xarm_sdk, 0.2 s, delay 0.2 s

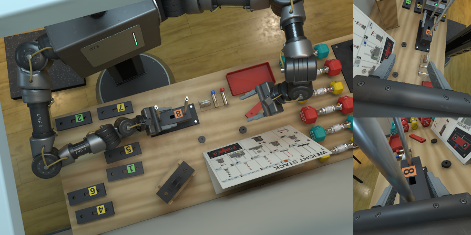R 404 91 92, 14 91 -40, 99 -15 0, 65. L 527 342 287, -10 -63 -77, -99 15 0, 72. Base. Camera 620 11 1311, -16 8 -98, 42 91 0
right.set_servo_cartesian([404.2, 91.5, 92.3, -179.3, -66.5, 80.8])
right.set_gripper_position(505)
left.set_servo_cartesian([526.6, 342.0, 286.6, 180.0, -39.9, -98.7])
left.set_gripper_position(555)
base.move(0.0, 0.0, 0.0)

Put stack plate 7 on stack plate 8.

right.set_servo_cartesian([403.5, 89.1, 92.7, -179.2, -66.3, 80.7])
right.set_gripper_position(560)
left.set_servo_cartesian([526.6, 344.1, 286.6, 180.0, -39.8, -98.7])
base.move(0.3, 0.0, 0.0)
